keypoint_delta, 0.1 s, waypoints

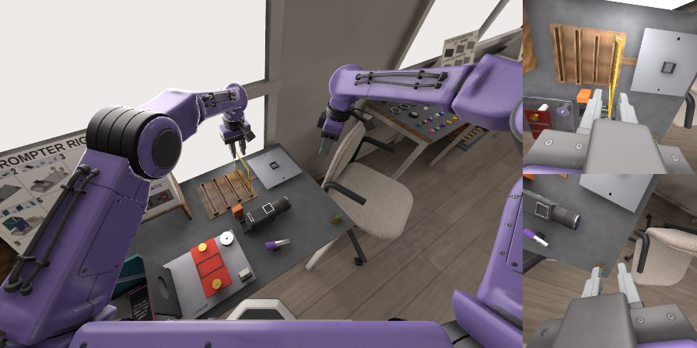R 211 436 456, 0 100 0, 43 0 90, 26. L -86 506 505, 0 100 -2, 90 1 45, 26. Base. Head 0 52. Camera 1529, 0 78 62, 100 0 0

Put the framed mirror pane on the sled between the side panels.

R500500500500499499500499499 L505510505500499505503500501 B500500500 E503500
